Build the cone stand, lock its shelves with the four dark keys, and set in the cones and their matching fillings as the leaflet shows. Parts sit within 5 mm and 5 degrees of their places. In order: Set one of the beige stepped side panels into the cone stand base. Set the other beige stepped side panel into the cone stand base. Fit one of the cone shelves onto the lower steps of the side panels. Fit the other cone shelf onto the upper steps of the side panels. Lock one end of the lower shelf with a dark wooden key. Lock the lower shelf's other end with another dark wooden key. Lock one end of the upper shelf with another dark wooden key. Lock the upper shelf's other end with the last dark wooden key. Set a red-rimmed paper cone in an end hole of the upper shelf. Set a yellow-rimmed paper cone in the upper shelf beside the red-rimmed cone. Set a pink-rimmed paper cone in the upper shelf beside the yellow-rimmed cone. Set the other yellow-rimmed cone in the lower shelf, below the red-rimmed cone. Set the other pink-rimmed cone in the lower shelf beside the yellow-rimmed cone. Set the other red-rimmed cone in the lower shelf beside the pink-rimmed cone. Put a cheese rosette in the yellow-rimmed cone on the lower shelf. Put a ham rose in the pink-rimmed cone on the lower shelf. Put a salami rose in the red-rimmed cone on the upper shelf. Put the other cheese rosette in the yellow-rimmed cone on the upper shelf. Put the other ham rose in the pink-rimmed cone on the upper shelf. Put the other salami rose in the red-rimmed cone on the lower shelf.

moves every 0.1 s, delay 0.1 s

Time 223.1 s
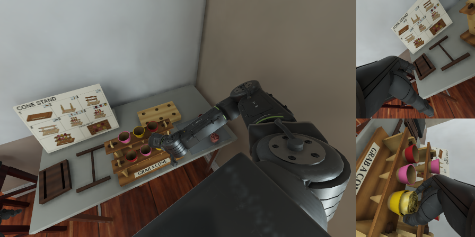C551 R476651337503583556400500506032t512508604i513569606m505536559r492534552l482533547e559580339 L382628254500600500557500418081t513510603i518411604m503411605r489410602l476412586e410589161 E466552

R501501500t500499500i500501500
Rt500498500i500502500
Rt500498500i501503500
Rt499497500i500503500
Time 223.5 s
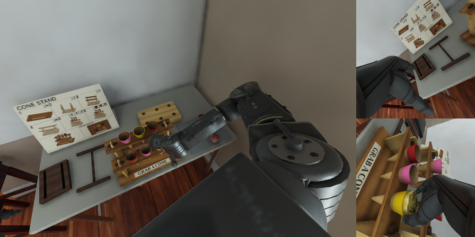C551 R476651337503583556400500506035t512506604i513571606m505536559r492534552l482533547e559580339 L382628254500600500557500418081t513510603i518411604m503411605r489410602l476412586e410589161 E466552

Rt500495500i500506500m500500501r500500502l500500501
Rm500500502
Rm500500503l500500501
Rt501499500r500500502l500500501
